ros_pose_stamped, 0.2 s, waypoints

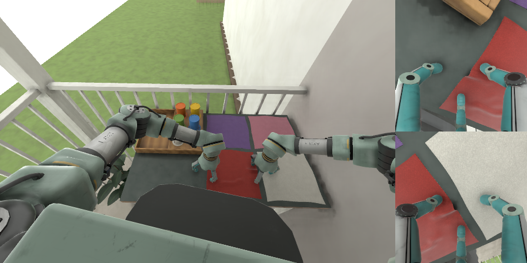R 445 -223 17, 1 -8 -100, -78 -62 4, 82, tips 0 -49 147, 42 24 147, -42 25 146. L 401 32 16, -1 5 -100, 93 -36 -3, 82, tips 0 49 147, 42 -24 147, -42 -25 147. Base. Head 12 52. Camera 96 15 706, 61 12 -79, 20 -98 0
right_pose: {position: {x: 0.4448, y: -0.2231, z: 0.0167}, orientation: {x: 0.901, y: -0.433, z: 0.019, w: 0.034}}
right_gripper: {position: 0.0817}
right_thumb: {thumb_x: 0.0000, thumb_y: -0.0487, thumb_z: 0.1466}
right_index: {index_x: 0.0425, index_y: 0.0243, index_z: 0.1469}
right_middle: {middle_x: -0.0422, middle_y: 0.0249, middle_z: 0.1464}
left_pose: {position: {x: 0.4014, y: 0.0324, z: 0.0164}, orientation: {x: -0.824, y: -0.566, z: -0.010, w: 0.026}}
left_gripper: {position: 0.0817}
left_thumb: {thumb_x: 0.0000, thumb_y: 0.0492, thumb_z: 0.1469}
left_index: {index_x: 0.0421, index_y: -0.0242, index_z: 0.1468}
left_middle: {middle_x: -0.0422, middle_y: -0.0245, middle_z: 0.1467}
base: {forward: 0.0000, left: 0.0000, turn_left: 0.000}
head: {pan: 0.201, tilt: 0.901}

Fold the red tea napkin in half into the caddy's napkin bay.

right_pose: {position: {x: 0.4447, y: -0.2236, z: 0.0146}, orientation: {x: 0.901, y: -0.433, z: 0.020, w: 0.034}}
right_gripper: {position: 0.0806}
right_thumb: {thumb_x: 0.0000, thumb_y: -0.0476, thumb_z: 0.1465}
right_index: {index_x: 0.0415, index_y: 0.0243, index_z: 0.1469}
right_middle: {middle_x: -0.0417, middle_y: 0.0246, middle_z: 0.1463}
left_pose: {position: {x: 0.4020, y: 0.0332, z: 0.0145}, orientation: {x: -0.824, y: -0.566, z: -0.010, w: 0.026}}
left_gripper: {position: 0.0808}
left_thumb: {thumb_x: 0.0000, thumb_y: 0.0481, thumb_z: 0.1468}
left_index: {index_x: 0.0418, index_y: -0.0240, index_z: 0.1465}
left_middle: {middle_x: -0.0414, middle_y: -0.0237, middle_z: 0.1467}
base: {forward: -0.0001, left: 0.0000, turn_left: 0.000}
head: {pan: 0.203, tilt: 0.901}
